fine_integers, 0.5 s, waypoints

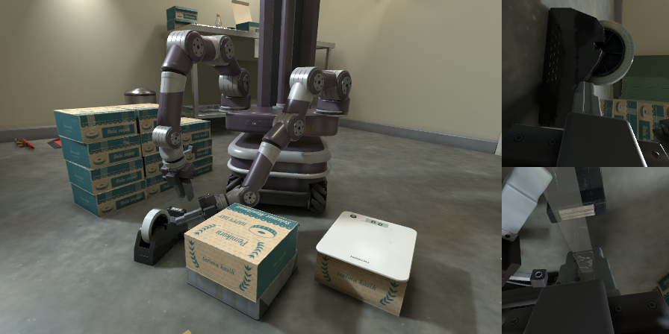R 361 -291 111, -28 10 -95, -17 -98 -5, 23. L 462 -273 72, 41 -87 -27, -15 -35 92, 0. Camera 1167 50 496, -94 -14 -31, -16 99 2
36074,-29083,11134,-30188,2459,4524,2263,46161,-27277,7237,18678,1375,5097,0

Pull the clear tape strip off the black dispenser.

34965,-28949,6595,-30187,2462,4555,1669,46166,-27286,6740,18820,1405,5119,0
